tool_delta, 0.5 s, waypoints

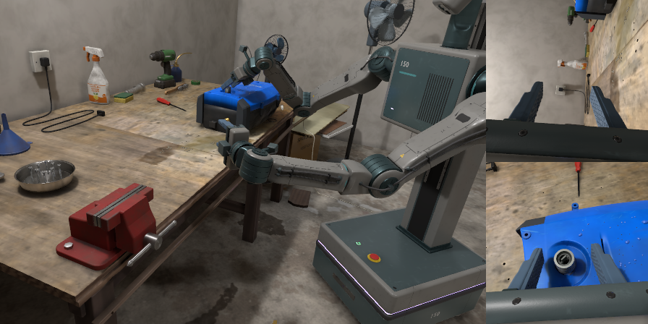R -36 319 1480, -63 65 43, 56 0 83, 60. L -35 345 945, -45 -4 89, -3 100 3, 60. Camera 1087, 3 41 91, 100 -8 0

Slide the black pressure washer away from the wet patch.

R529445442501510499500 L499500498501500500500
